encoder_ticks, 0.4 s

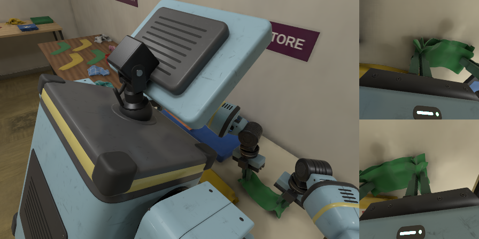R joints 94 54 -74 102 80 -84 44, 504 -284 34, 0 11 -99, 3 -99 -11, 9. L joints 113 -6 -100 68 91 -69 75, 499 -135 38, 0 -18 -98, 2 -98 18, 5. Torso joints 388. Base. Camera -43 -326 714, 52 59 -62, 76 -65 2
3118,2666,1201,3206,2955,1090,2549,9,3330,1978,909,2826,3083,1264,2906,5,388,0,0,2048

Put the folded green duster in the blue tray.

3118,2698,1250,3210,3041,1111,2510,7,3357,2011,932,2877,3101,1289,2918,4,385,0,0,2048
